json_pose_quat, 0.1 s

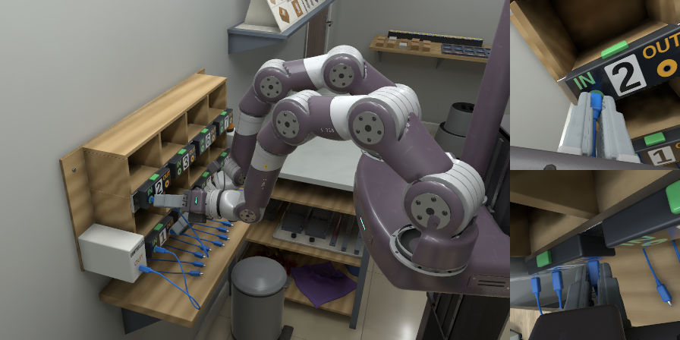R 576 -159 156, 67 38 -64, -20 -74 -64, 12. L 595 -74 298, 98 -16 -12, -20 -77 -61, 12. Base. Camera 326 836 902, 4 -87 -48, -100 -7 3
{"right": {"position": [0.576, -0.159, 0.156], "rotation": [0.290, -0.879, 0.217, -0.309], "gripper": 0.012}, "left": {"position": [0.595, -0.074, 0.298], "rotation": [0.163, -0.685, 0.301, -0.643], "gripper": 0.012}, "base": [0.000, 0.000, 0.000]}

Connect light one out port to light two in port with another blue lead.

{"right": {"position": [0.588, -0.161, 0.157], "rotation": [0.289, -0.876, 0.220, -0.317], "gripper": 0.000}, "left": {"position": [0.605, -0.077, 0.301], "rotation": [0.162, -0.682, 0.299, -0.647], "gripper": 0.000}}
